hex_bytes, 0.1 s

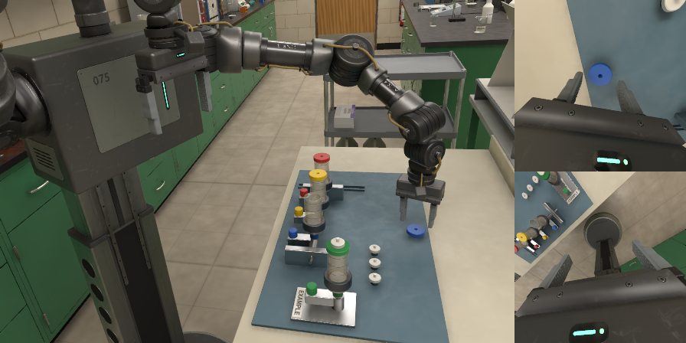R -154 244 702, 0 100 0, -62 0 -78, 110. L 372 679 948, 0 100 0, -83 0 55, 61. Camera 738, -4 46 89, 100 9 0

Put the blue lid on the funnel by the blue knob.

8008008008008008000007FE7FF82380080080070E
